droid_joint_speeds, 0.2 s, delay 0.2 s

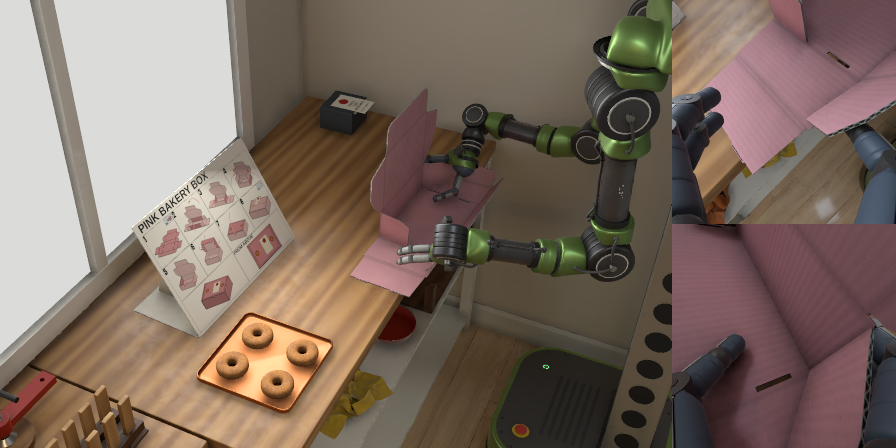R joints 10 7 79 51 -101 -15, 561 -112 33, 57 69 -45, 82 -41 40, 73, tips 0 -43 145, 12 48 146, -12 46 147. L joints 26 -13 113 43 -112 6, 444 228 65, 65 -35 -67, -69 -64 -34, 102, tips 0 59 146, 12 -61 147, -12 -61 147. Torso joints 627. Base. Camera -68 1776 1414, 34 -71 -61, -90 -44 0

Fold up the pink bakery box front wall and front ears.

[0.00, 0.00, 0.00, 0.00, 0.00, 0.00, 0.39, 0.000, 0.000, 0.000, 0.000, 0.000, 0.000, 0.000, 0.000, 0.000, -0.42, -0.11, 0.14, 0.07, 0.45, 0.42, 0.50, 0.000, -0.075, -0.005, 0.000, 0.060, 0.001, 0.000, 0.060, 0.001, 0.000, 0.000, 0.000, 0.00]
